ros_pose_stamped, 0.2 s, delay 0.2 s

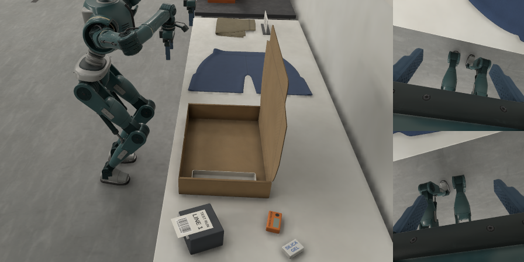R 371 -188 988, 0 0 -100, 0 -100 0, 110. L 456 152 1024, 0 0 -100, 0 -100 0, 110. Base. Camera 606 -1879 1811, -4 79 -61, 100 6 1
right_pose: {position: {x: 0.3711, y: -0.1885, z: 0.9877}, orientation: {x: -1.000, y: 0.000, z: 0.000, w: 0.000}}
right_gripper: {position: 0.1100}
left_pose: {position: {x: 0.4559, y: 0.1524, z: 1.0238}, orientation: {x: 1.000, y: 0.000, z: 0.000, w: 0.001}}
left_gripper: {position: 0.1100}
base: {forward: 0.0000, left: 0.0000, turn_left: 0.000}

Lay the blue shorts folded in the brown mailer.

right_pose: {position: {x: 0.3712, y: -0.1889, z: 0.9875}, orientation: {x: -1.000, y: 0.000, z: 0.000, w: 0.001}}
left_pose: {position: {x: 0.4559, y: 0.1520, z: 1.0238}, orientation: {x: 1.000, y: 0.000, z: 0.000, w: 0.000}}
base: {forward: -0.0004, left: 0.0123, turn_left: 0.001}
